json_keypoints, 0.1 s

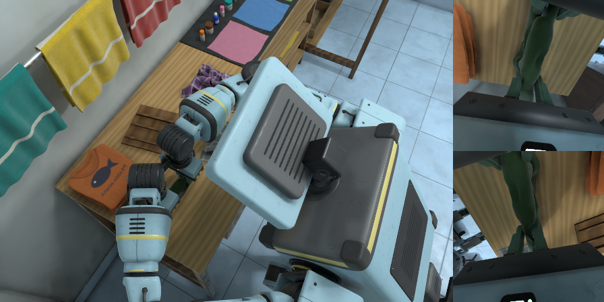R 511 52 894, 0 0 -100, 100 -10 0, 19. L 525 162 894, 0 0 -100, -100 10 0, 25. Base. Camera 217 372 1811, 21 -43 -88, -91 -41 -2
{"right": {"points": [510.8, 52.5, 1013.6, 491.3, 54.4, 893.6, 530.1, 50.6, 893.6]}, "left": {"points": [524.9, 162.6, 1014.4, 502.4, 164.5, 894.3, 547.7, 160.0, 894.4]}, "base": [0.0, 0.0, 0.000]}

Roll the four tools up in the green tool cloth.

{"right": {"points": [510.8, 52.5, 1013.8, 491.3, 54.3, 893.8, 529.6, 50.7, 893.7]}, "left": {"points": [524.9, 162.6, 1014.3, 504.8, 164.2, 894.3, 545.3, 160.3, 894.4]}, "base": [-0.1, 0.1, 0.000]}
